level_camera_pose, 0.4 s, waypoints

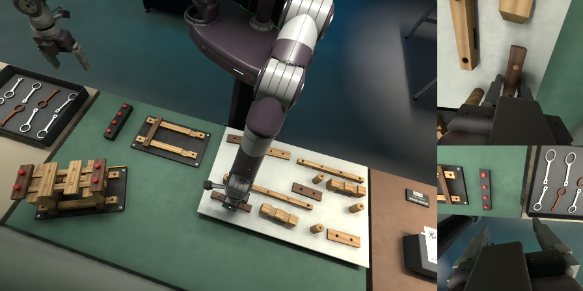R -489 595 629, 0 100 0, -100 0 4, 94. L 88 806 206, -1 100 0, -36 0 -93, 36. Base. Camera 819, 5 88 47, 100 -5 0
R378649407500600500400500504094 L522702302499600500464500407036 B500500500

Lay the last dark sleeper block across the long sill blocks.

R378649407500600500400500505094 L522701302500600500464500407016 B500500499
